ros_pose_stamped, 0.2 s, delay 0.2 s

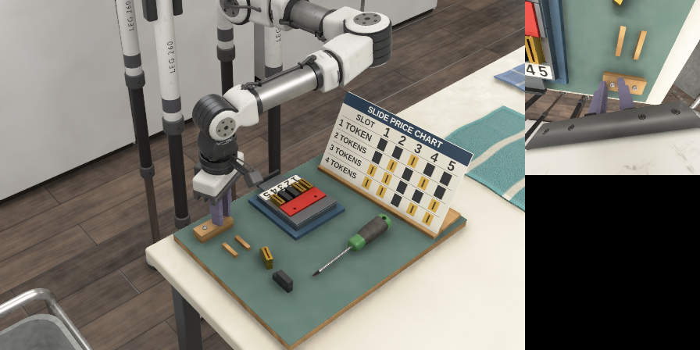R 635 -292 50, 0 0 -100, 52 -85 0, 19. Camera 1483 -721 915, -66 41 -63, 52 85 0
pose: {position: {x: 0.6353, y: -0.2919, z: 0.0501}, orientation: {x: 0.962, y: 0.272, z: 0.002, w: 0.001}}
gripper: {position: 0.0190}

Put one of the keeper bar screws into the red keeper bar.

pose: {position: {x: 0.6351, y: -0.2920, z: 0.0494}, orientation: {x: 0.962, y: 0.272, z: 0.002, w: 0.001}}
gripper: {position: 0.0000}
